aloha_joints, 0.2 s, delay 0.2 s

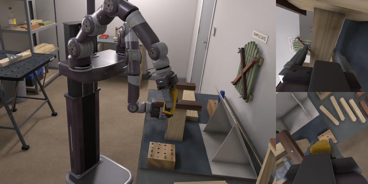R joints 0 39 1 91 6 26 -11, 604 -178 1138, 39 5 -92, 11 -99 0, 46. L joints -42 64 67 39 72 -87 -100, 495 81 956, 87 49 0, 0 1 -100, 93. Torso joints 853. Base. Camera 983 -997 1572, -51 76 -41, 81 58 6
[-0.740, 1.108, 1.173, 0.680, 1.258, -1.519, -1.749, 0.99, -0.004, 0.676, 0.024, 1.595, 0.102, 0.446, -0.191, 0.49, 0.853, 0.000, 0.000, 0.000]

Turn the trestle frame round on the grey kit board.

[-0.642, 1.137, 1.134, 0.661, 1.162, -1.489, -1.771, 0.99, -0.004, 0.674, 0.024, 1.596, 0.101, 0.447, -0.190, 0.39, 0.853, 0.000, 0.000, 0.000]
